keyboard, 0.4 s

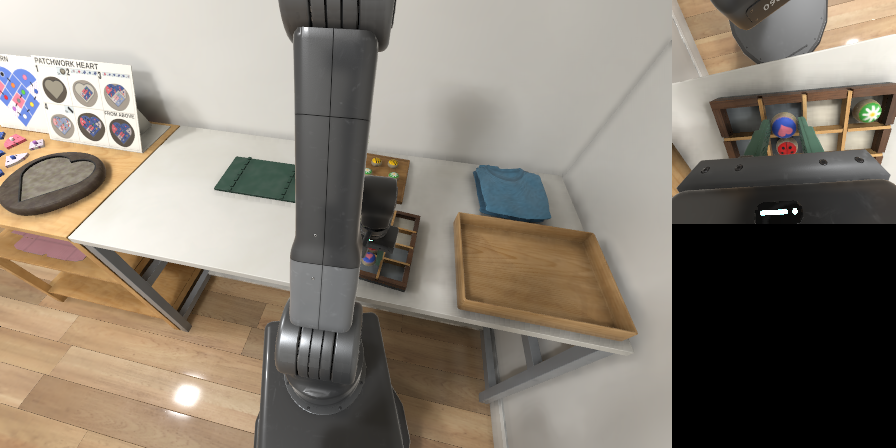R 86 636 413, 0 100 0, -95 0 32, 39. Base. Camera 1512, 0 77 64, 100 0 0

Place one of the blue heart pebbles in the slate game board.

> a1 f5 s1 x3
